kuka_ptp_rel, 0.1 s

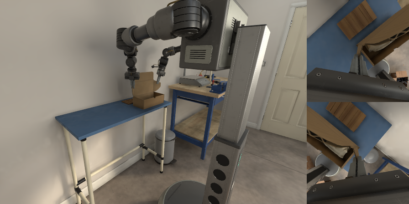R joints 85 35 -104 72 -59 4 77, 640 -292 176, 16 19 -97, 78 -63 1, 2. L joints 83 1 -100 55 -64 -1 92, 644 16 177, 15 -19 -97, -79 -61 -1, 2. Torso joints 923. Base. Camera -235 777 431, 62 -72 -31, -75 -66 3

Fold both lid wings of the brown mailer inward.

R: PTP_REL {A1 -0.47, A2 0.45, A3 1.10, A4 1.81, A5 -0.54, A6 -2.34, A7 4.94}
R: GRIP(0.5)
L: PTP_REL {A1 -0.43, A2 -0.23, A3 1.08, A4 0.53, A5 -0.92, A6 -2.04, A7 4.48}
L: GRIP(0.0)
